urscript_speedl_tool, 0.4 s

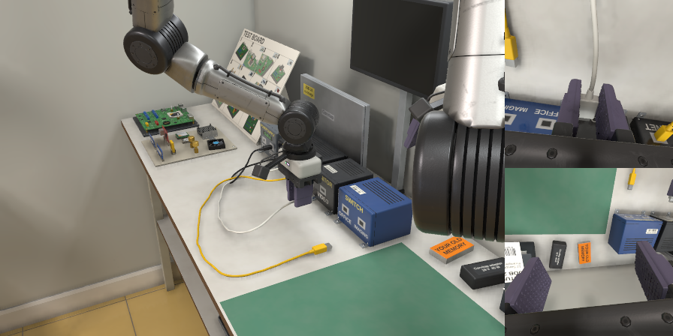R 274 330 657, -23 96 18, -62 -29 73, 94. L 76 531 895, 0 100 0, -42 0 91, 20. Base. Camera 604, -2 45 89, 100 5 0

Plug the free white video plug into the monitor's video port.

speedl(in_tool([0.000, 0.000, 0.000, 0.00, 0.00, 0.00]), a=5) # right
rq_move(0) # right
speedl(in_tool([-0.086, 0.089, 0.052, 0.00, 0.00, 0.03]), a=5) # left
rq_move(255) # left
set_base([0.000, 0.000, 0.000])
